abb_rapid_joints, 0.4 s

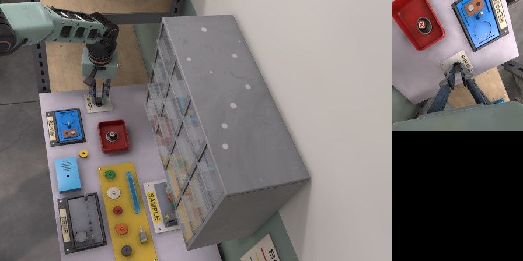R joints -20 62 24 70 -26 53 -37, 552 337 33, 0 0 -100, -100 9 0, 16. Torso joints 332. Base. Camera 519 -436 1059, 26 52 -81, 97 -13 22
MoveAbsJ [-19.8,62.0,23.6,69.9,-26.2,52.9,-37.2], vmax, fine, tool0;
g_MoveTo 16.3;
Set_torso [332.4];
Set_base [0.0,0.0,0.0];

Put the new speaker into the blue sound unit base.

MoveAbsJ [-16.7,56.7,25.6,75.6,-25.2,51.6,-39.3], vmax, fine, tool0;
g_MoveTo 0.0;
Set_base [-0.1,0.0,0.0];
